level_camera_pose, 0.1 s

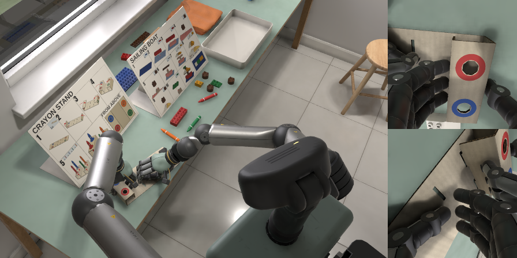R -148 1312 769, -71 69 -12, -69 -72 -11, 4, tips 0 -11 144, 23 11 146, 0 11 147, -23 11 147. L -214 1288 721, 7 99 9, -71 11 -69, 39, tips 0 46 145, 23 -11 146, 0 -11 146, -23 -11 147. Base. Camera 1336, 3 79 61, 100 -3 0
R463828442429569488431428489004t500500500i500500500m500500500r500500500 L447822430507599509429511431039t500500500i500500500m500500500r500500500 B500500500

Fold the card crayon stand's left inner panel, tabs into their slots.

R464831442430570488430429489029t500475506i500501500 L447823431507599509429511431024t500493500i500503499m500504499r500502500
